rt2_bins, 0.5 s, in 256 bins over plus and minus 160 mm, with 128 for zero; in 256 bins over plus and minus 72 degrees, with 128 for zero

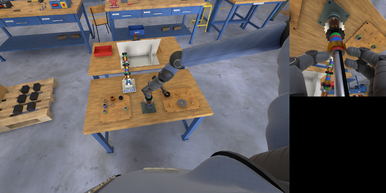R 708 -160 223, 33 31 -89, -49 86 12, 35, tips 0 -30 158, 15 28 161, -15 27 160. Base. Head -11 52. Camera 131 -21 931, 60 -11 -79, -18 -98 0

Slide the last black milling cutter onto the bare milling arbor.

0 117 121 130 128 128 128 188 128 127 128 128 130 127 128 131 128 128 128 128 128 128
